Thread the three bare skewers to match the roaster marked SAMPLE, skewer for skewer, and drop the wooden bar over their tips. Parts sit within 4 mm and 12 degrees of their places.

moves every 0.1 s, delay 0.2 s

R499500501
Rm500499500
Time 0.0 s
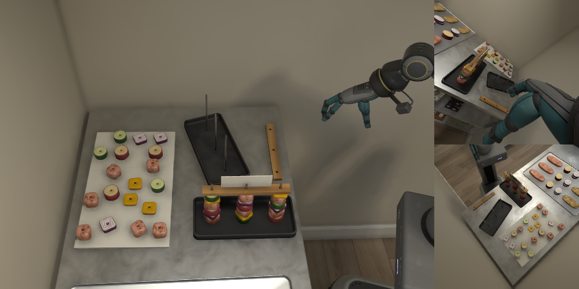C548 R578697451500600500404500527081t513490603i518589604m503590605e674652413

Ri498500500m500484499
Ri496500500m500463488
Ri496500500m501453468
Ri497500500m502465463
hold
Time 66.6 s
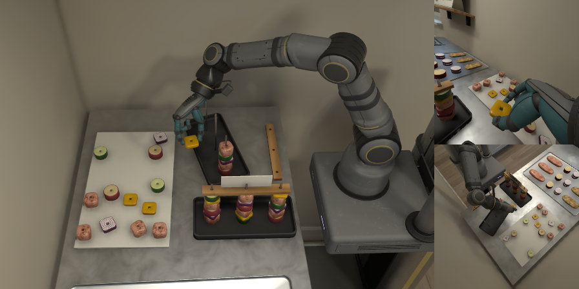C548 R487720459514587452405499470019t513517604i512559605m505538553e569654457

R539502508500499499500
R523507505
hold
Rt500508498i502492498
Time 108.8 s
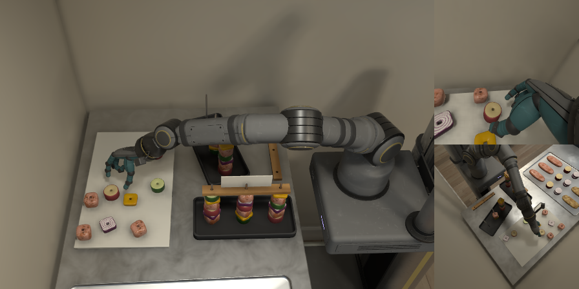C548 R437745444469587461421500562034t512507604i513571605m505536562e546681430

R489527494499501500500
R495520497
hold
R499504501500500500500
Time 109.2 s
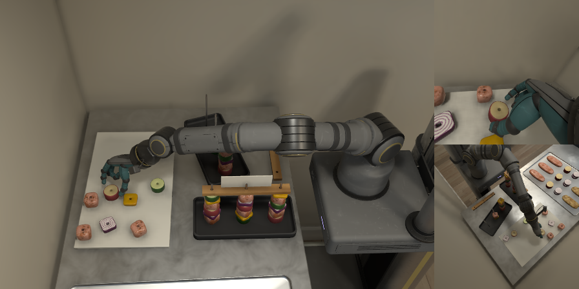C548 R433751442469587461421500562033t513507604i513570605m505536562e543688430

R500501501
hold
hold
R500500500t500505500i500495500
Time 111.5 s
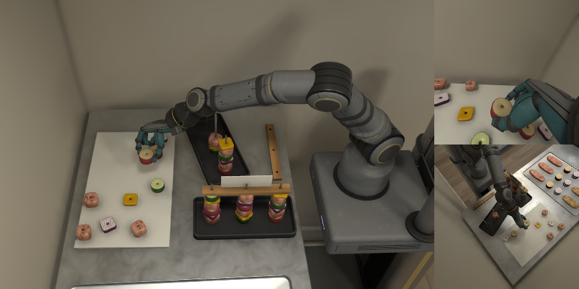C548 R459733457475587457414500550022t513515605i513562605m505536555e561660442

R559470537500476500500
R559472537500476499500
R558474536500478499500
R556478535499481499500
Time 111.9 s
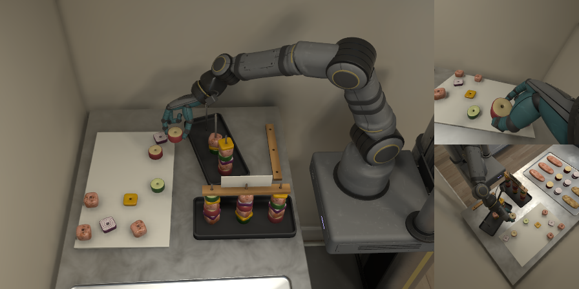C548 R477723468486587452404499527022t513515605i513561605m505537553e572653451

R549486530499486499500
R539493524
R525498515500495499500
R513500508
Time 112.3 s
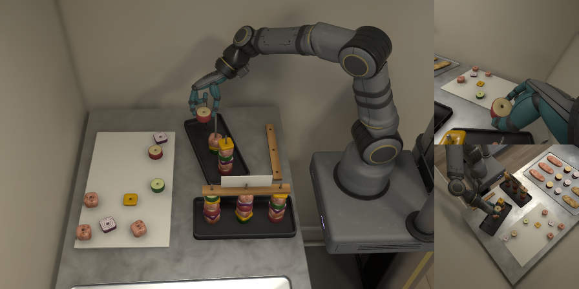C548 R495716479496587450400499506022t513515605i513561605m505537553e579650456

hold
hold
hold
hold
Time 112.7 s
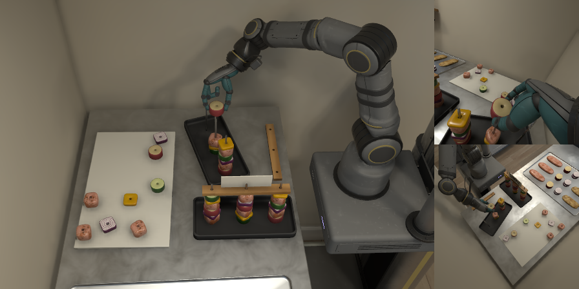C548 R501716482499587450400500502022t513515605i513561605m505537553e581650457

hold
Rt500514497
hold
R499500500
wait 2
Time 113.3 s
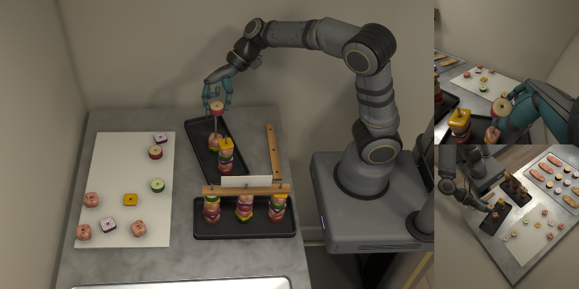C548 R501716483499587450400500502022t513515604i513562605m505537553e580650457

R499501500
R498504500
R498505500
R498506500
R499506500
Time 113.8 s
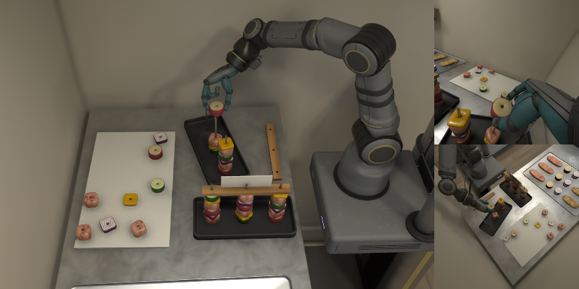C548 R501716482499587450400500502022t512515604i513562605m505537553e580650457

R499506500
R500505500
R500505501
R500504501
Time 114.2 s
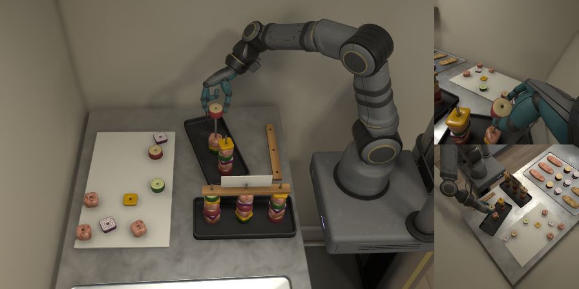C548 R501718482499587450400500502022t512515604i513562605m505537553e579650457

hold
hold
hold
hold
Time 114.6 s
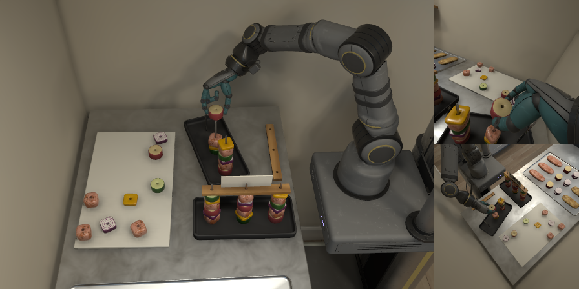C548 R501720482499587450400500502022t512515604i513562605m505537553e578650457

R499508500
R499517500
R500530500
R500539500
R500543500
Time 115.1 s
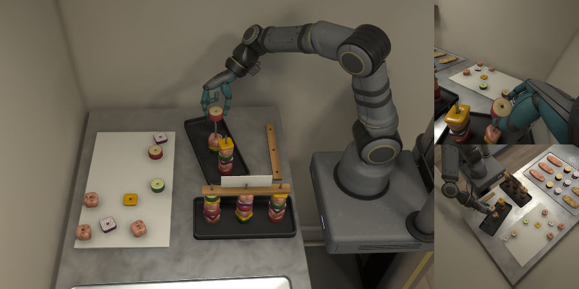C548 R501721482499587450400500502022t512515604i513561605m505537553e577651457

R500541500
R500534500e480511501
R500526500
hold
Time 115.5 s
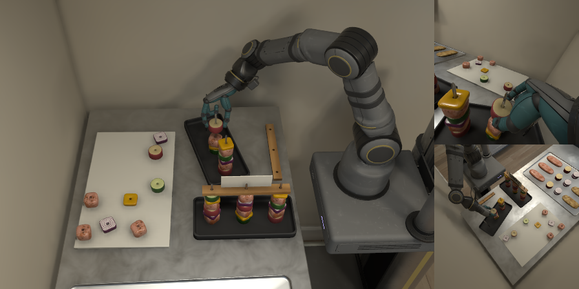C548 R501734482499587450400500502022t512515604i513562605m505537553e571653458

hold
R500502500
hold
hold
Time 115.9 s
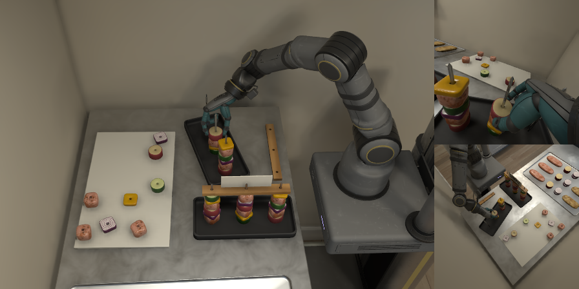C548 R501740482499587450400500502022t512515604i513562605m505537553e567656458

hold
R499501501t501507499i501493499
Rt500499500i500499500
Ri500501500
Rt500499500i500502500
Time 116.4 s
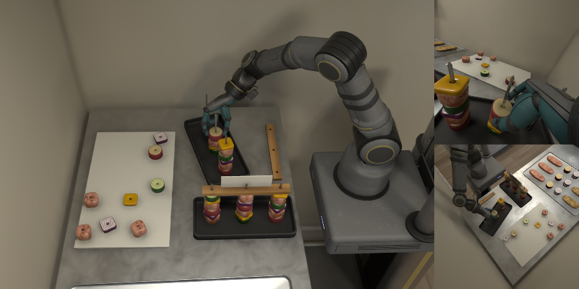C548 R501741482499587450400500502023t512515604i513562605m505537553e567656458

Rt500499500i500502500
R500498500t500498500i500503500
R500487500t500493500i500507500m500499503
R500473500500502500500t500494500m500500505
R499457501500508500500t500496500m500500505
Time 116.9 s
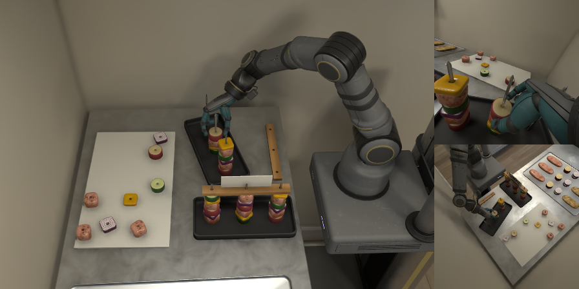C548 R501741482499587450400500502027t512512604i513565605m505537553e567656458

R499447502500515500500t500499500i500502500m500500505
R497444506500522500500m500500504
R495447509500525501500m500500503
R489454514499526501500m500500502
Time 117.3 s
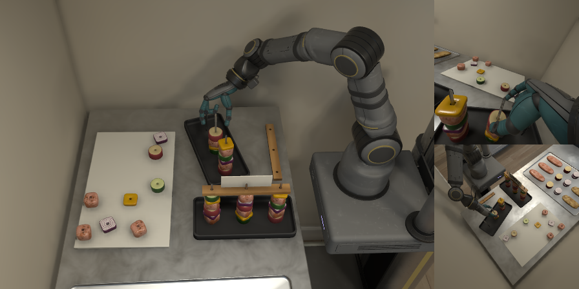C548 R500728483495587451401500511034t512507604i513571605m505537560e575652457

R483462518499526500500
R476476521500526500500
R471490522500526500500
R467503519500526500500
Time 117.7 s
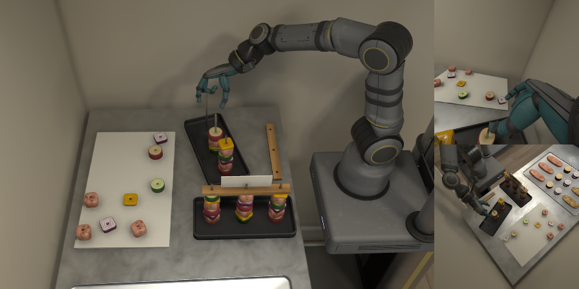C548 R497714487481586453408500538035t512507604i513571605m505537562e588648456

R465511516500526500500
R463516510500526501500
R463520504501527501500
R463524498501527500500
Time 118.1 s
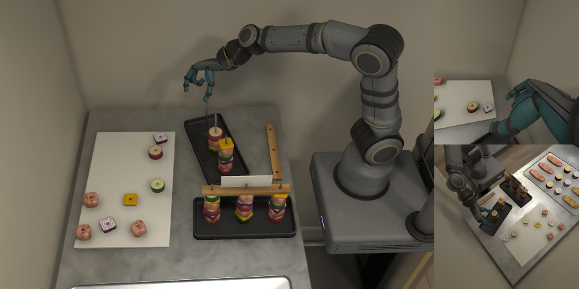C548 R486714493469587460422501562035t512507604i513571605m505537562e584649455

R465529494501527500500
R468534492500526500500
R472539491500526501500e455532451
R478546491501526501500e455541446
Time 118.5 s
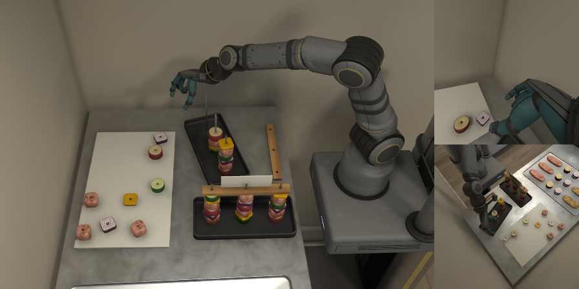C548 R475721494459587471443501582035t512507604i513571605m505537562e574652449

R483550491501525501500
R489548494501519501500
R493542496501513500500
R498529499
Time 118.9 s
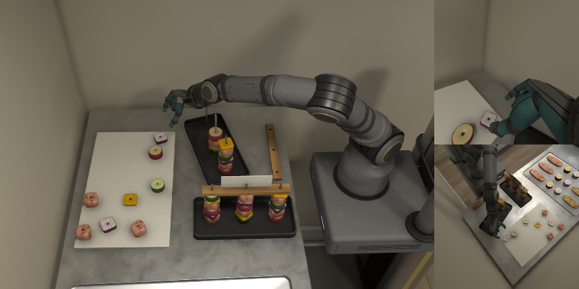C548 R468736491453587483468501595035t512507604i513571605m505537562e560663434

hold
R500506500500501500500
hold
hold
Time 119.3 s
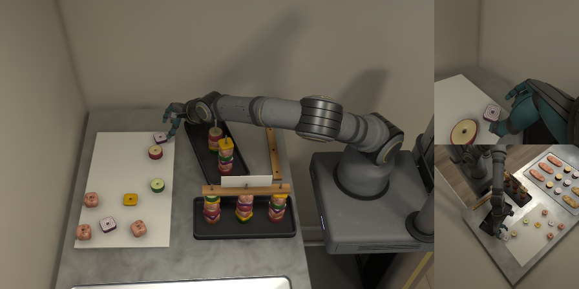C548 R466745491452587488476500597035t512507604i513571605m505537562e554672428

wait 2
R494505502t500502500i500498500
R488511502t501507500i501494500m500500499
R485519503t500502500i500499500m499500500
R486523503t500507500i500494500m500500499
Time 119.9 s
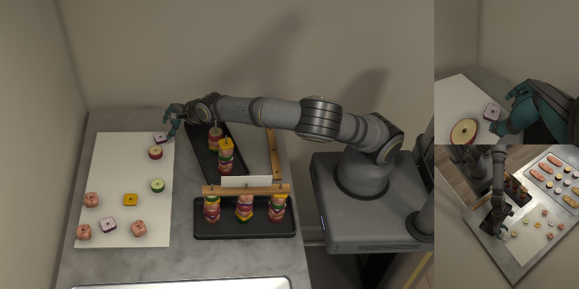C548 R466745490452587488476500597034t512507604i513571605m505537562e553672428

R491523502t500499500i500501500m500500501
R495520502i500501500
R498513501
hold
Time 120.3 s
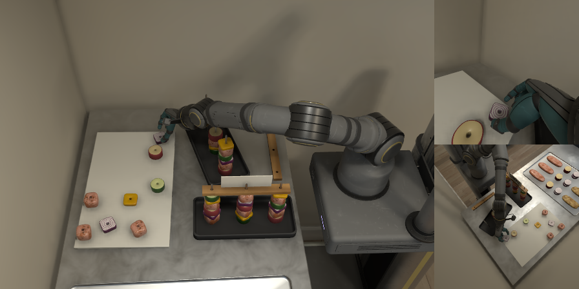C548 R462752491452587488476500597026t513513605i513566605m505537562e549677429

hold
hold
hold
R500501501t500505500i500495500
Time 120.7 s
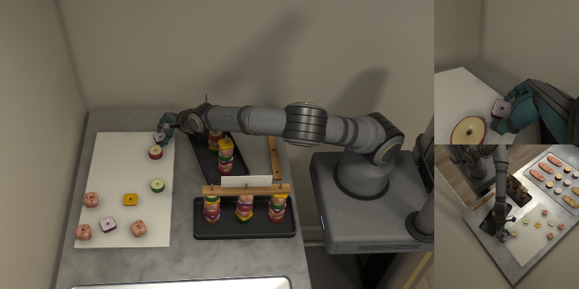C548 R461755491452587488476500597030t513510604i513568605m505537563e547678430

hold
Rt500505500i500495500
Rt500504500i500495500
Rt500504500i500495500
Rt500501500i500497500
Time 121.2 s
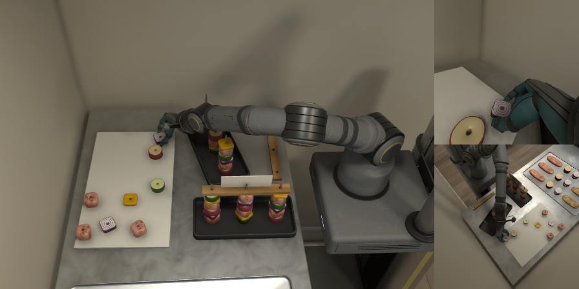C548 R461755491452587488476500597023t513515605i513563605m505537563e547679430

Rt500504499i501495499m500500499
R500499500t500510498i501490498m500500497
R500489500t500512498i501489498
R502476500500501500500t500507499i500494499m500500497
R510462498500504500500t500505499i500495499m500500497
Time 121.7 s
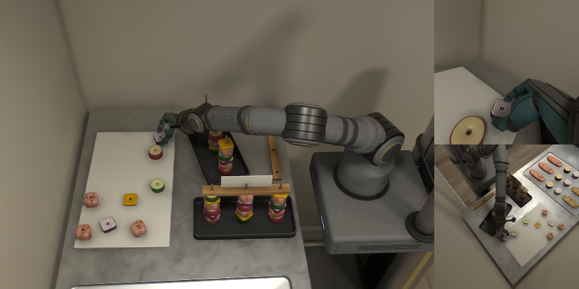C548 R461755491452587488476500597020t513516604i513561605m505537561e547679430

R520453495500508500500
R532448492500512500500m500500497
R539447490500515500500t501507499i501494499
R545449489500517500500t501508499i501492499m500500497
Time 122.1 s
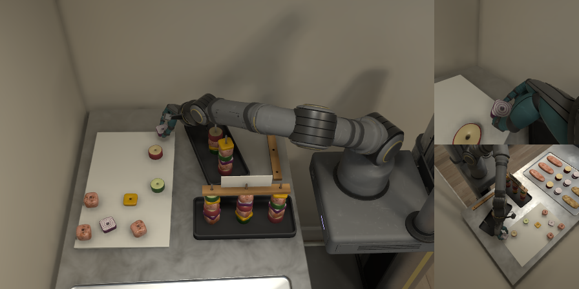C548 R465744491451587490480500598021t513516604i513561605m505537557e551676426

R548451488500518500500t501510498i501491498
R551453487500519500500t500511498i501490498m500500498e536510458
R552456486500519500500t501512498i502488497m500501498
R553461486500517500500t501513498
